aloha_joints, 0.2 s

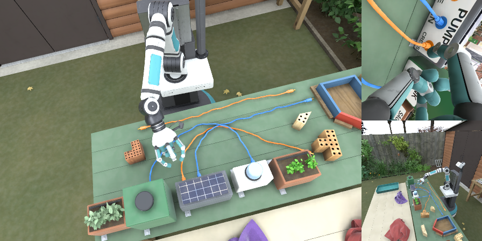R joints 18 3 112 53 33 -36, 663 -77 102, 73 22 -65, 67 -41 62, 41, tips 0 30 96, 27 -9 147, 16 22 108, -17 23 147, 16 4 113. Torso joints 428. Base. Camera 986 -10 1028, -48 -1 -88, 16 98 -10
[0.308, 0.044, 1.949, 0.918, 0.575, -0.624, 0.26, 0.000, 0.030, 0.096, 0.027, -0.009, 0.147, 0.016, 0.022, 0.108, -0.017, 0.023, 0.147, 0.016, 0.004, 0.113, 0.428, 0.000, 0.000, 0.000]

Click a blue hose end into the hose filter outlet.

[0.244, -0.007, 2.009, 0.957, 0.601, -0.681, 0.25, 0.000, 0.028, 0.100, 0.027, -0.009, 0.147, 0.016, 0.022, 0.109, -0.016, 0.023, 0.147, 0.019, 0.006, 0.107, 0.428, 0.000, 0.000, 0.000]
